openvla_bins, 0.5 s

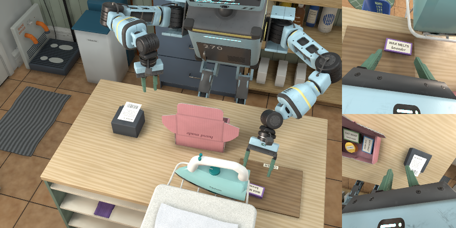R -89 -109 1630, 1 78 63, -96 17 -21, 34. L 338 220 1540, -25 96 12, -91 -28 30, 88. Base. Camera 1363, -4 -68 -73

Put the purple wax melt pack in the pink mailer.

128 128 128 128 128 128 80 123 142 129 128 128 128 255 128 128 128
